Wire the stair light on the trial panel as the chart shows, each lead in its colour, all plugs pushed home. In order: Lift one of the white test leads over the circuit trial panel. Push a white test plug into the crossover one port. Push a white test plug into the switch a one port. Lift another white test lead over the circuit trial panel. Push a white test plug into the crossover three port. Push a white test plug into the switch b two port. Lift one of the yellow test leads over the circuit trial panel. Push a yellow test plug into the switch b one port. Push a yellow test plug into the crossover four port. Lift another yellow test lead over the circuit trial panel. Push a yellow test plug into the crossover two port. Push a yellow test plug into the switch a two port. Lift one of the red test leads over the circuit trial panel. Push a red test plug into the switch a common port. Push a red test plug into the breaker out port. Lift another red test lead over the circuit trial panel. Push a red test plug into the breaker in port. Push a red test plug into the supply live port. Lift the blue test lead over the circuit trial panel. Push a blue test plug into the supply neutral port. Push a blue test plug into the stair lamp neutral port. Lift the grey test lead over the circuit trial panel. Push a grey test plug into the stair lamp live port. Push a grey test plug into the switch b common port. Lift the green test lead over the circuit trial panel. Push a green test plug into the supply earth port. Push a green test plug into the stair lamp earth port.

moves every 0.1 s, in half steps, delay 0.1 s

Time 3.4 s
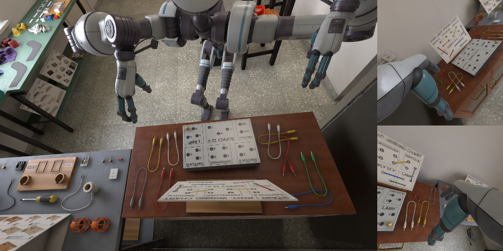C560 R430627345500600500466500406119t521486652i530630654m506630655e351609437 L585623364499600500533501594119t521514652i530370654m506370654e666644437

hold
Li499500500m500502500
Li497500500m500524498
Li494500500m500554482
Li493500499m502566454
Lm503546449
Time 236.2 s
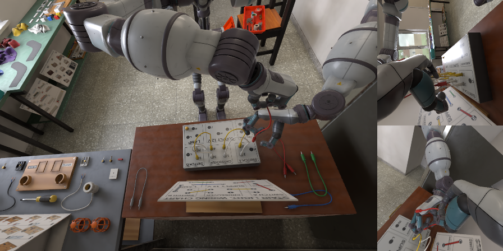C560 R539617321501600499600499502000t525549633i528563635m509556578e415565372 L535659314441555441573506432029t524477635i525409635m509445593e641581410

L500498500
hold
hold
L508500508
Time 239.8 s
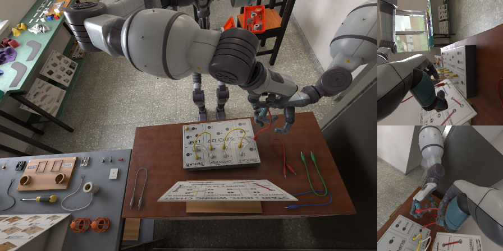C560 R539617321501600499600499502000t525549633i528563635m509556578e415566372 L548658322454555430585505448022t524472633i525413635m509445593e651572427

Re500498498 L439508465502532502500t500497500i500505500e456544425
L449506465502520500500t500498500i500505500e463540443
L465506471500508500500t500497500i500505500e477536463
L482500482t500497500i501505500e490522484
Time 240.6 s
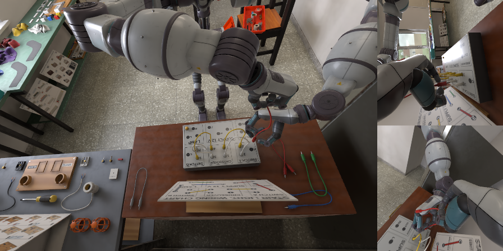C560 R539617321501600499600499502000t525549633i528563635m509556578e415565372 L535659314441555441574506432007t525464633i527426635m509445593e642582410

Lt500497500i501505500
Lt500496500i500505500
Lt500495500i500505500
Lt500497499i500502499
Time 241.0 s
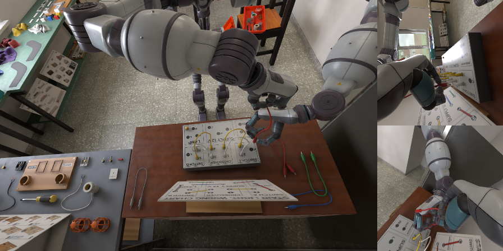C560 R539617321501600499600499502000t525549633i528563635m509556578e415565372 L535659314441555441573506432001t524460634i527432636m509445593e642582410

Lt502492496i502507495m500500497
Lt502486492i503513491m500501496
Lt502483492i503516491
Lm500500496
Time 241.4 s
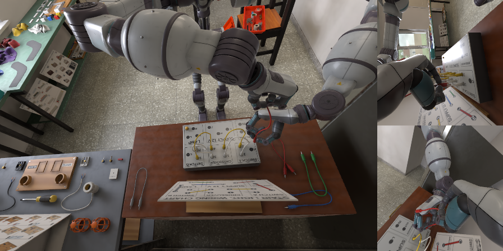C560 R539617321501600499600499502000t525549633i528563635m509556578e415565372 L535659314441555441573506432000t524458633i529433635m509446589e642582410

Lm500500496
Lm500500496
Lm500500496
R500508500 L500506500500500502500
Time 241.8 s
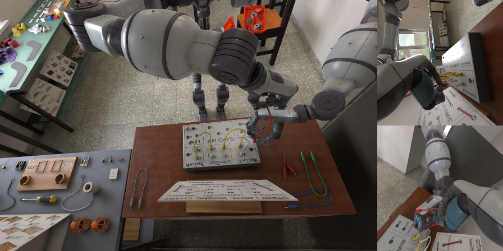C560 R539617321501600499600499502000t525549633i528563635m509556578e415565372 L535659314441555441573506432000t524458633i528433635m509446585e642582410

R498542494e500514494 L502530500500500510500m500500496
R496582488e500536492 L504560500500500518500e504536500
R496604484e500550488 L504576498500502516500m500499497e500574494
R498596484e500550490 L500568494500502510500e498570496
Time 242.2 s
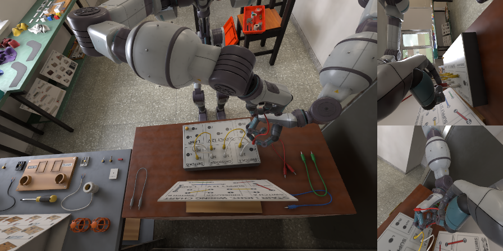C560 R539628320501600499600499502000t525549633i528563635m509556578e415569371 L535667314437550441573511432000t524458633i528433635m509446580e642588410

R498562490500500500500e500534494 L500546500
Re500512498
L500498504
hold
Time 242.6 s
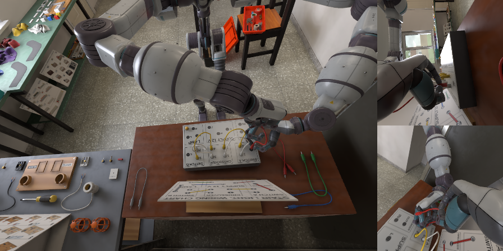C560 R538639318501600500600499502000t525549633i528563635m509556578e415576370 L535674313435548441572514432000t524458633i528433636m509445579e641597409

hold
hold
R500504496 L500504498
L500502498
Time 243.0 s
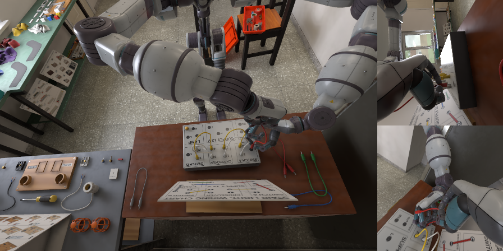C560 R538639318501600499600499502000t525549633i528563635m509556578e415576370 L535674314435548441572513432000t524458633i528433636m509445579e641597409

R500500500
R500500500
hold
hold
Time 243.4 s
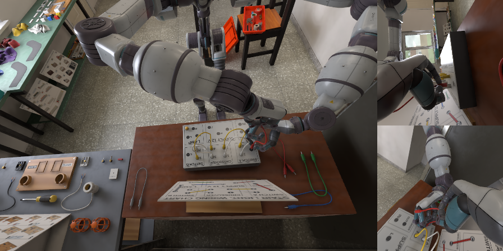C560 R538639318501600499600499502000t525549633i528563635m509556578e415576370 L535674314435548441572513432000t524458633i528433636m509445579e641597409

hold
L502502500
L502504502
L502508502
L502508502
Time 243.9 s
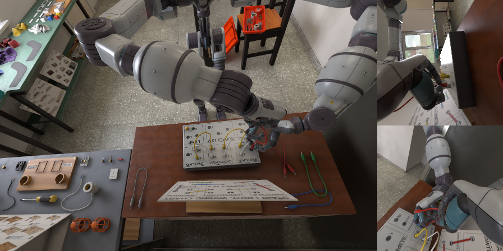C560 R538639318501600499600499502000t525549633i528563635m509556578e415576370 L536675314435548441572513432000t524458633i528433636m509445579e641598409

L500510500
L500508500
L500506500
hold
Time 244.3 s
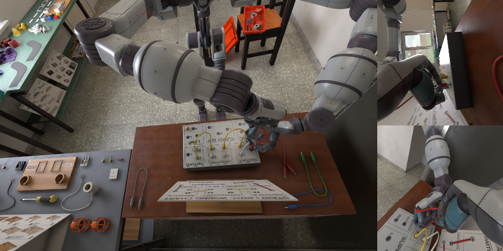C560 R538639318501600499600499502000t525549633i528563635m509556578e415576370 L536677314435548441572513432000t524458633i528433636m509445579e641599409

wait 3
L500500500
hold
hold
L500506500502500500500
L500512498504500502500
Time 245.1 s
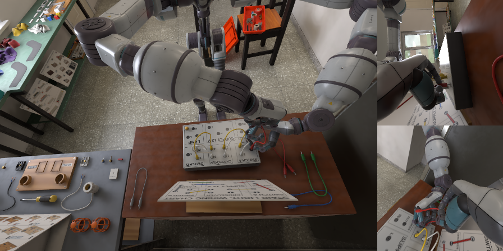C560 R538639318501600499600499502000t525549633i528563635m509556578e415576370 L536677314435548441572513432000t524458633i528433636m509445579e641599409

L500518498506504504500
L500520496506512504500
L500518496504522502500
L502518496504526502500
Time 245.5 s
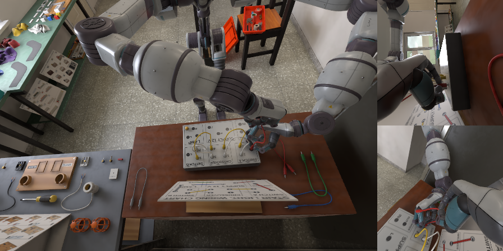C560 R538639318501600499600499502000t525549633i528563635m509556578e415576370 L536678314432549445569517430000t522457633i528433636m509445579e639601407

L500518496504510502500e480506482
L498520498502490500500
L498518500500478500500
L500516502500478500500
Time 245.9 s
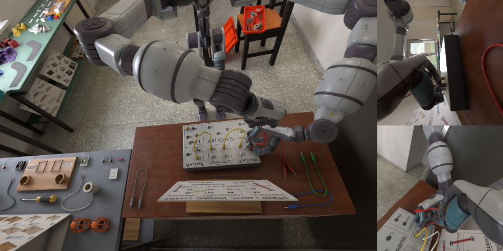C560 R538639318501600499600499502000t525549633i528563635m509556578e415576370 L535680313428549451564519426000t521457633i528433636m509445579e636601403

L502512500500484500500
hold
Lt507484492m500499499
hold
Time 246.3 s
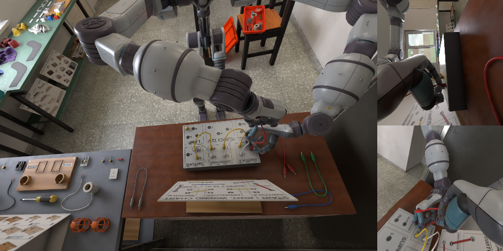C560 R538639318501600499600499502000t525549633i528563635m509556578e415576370 L536680314434549443572519433000t521457633i528433636m509445579e640602407

hold
L500506500t505488495i502512493
L500500502t502496498i501504498
L500500502t499500500i499500500
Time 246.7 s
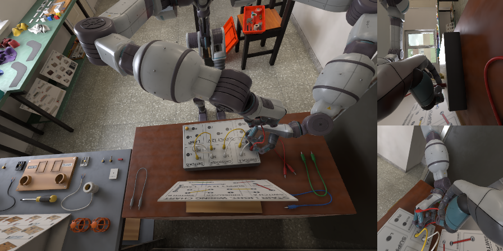C560 R538639318501600499600499502000t525549633i528563635m509556578e415576370 L536680313434549443572519433000t521457633i529433636m509444578e640602407

L504498504t499501500i498499500
L520488518
L535476535498500500500t500501500i499499500
R498498506 L543466557496500498500t500503500i499496500m500501502
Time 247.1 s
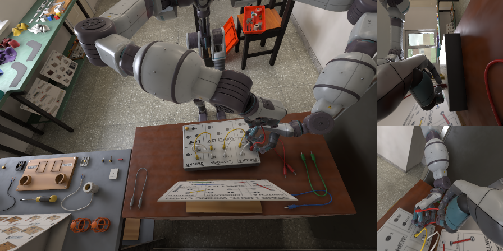C560 R538639318501600499600499502000t525549633i528563635m509556578e415576370 L537679315434549443572519433000t521458633i529432636m509444578e642601409

R496498514 L532468575492500496500t502506500i499491500m500501507e552470569
R490500520 L494496582484500492500t502509500i498489499e541482557
R486500522 L452526583478502490500t502510501i498488499m500500507e523500535
R484502522 L428536584474500487500t502510501i498489500m500500507
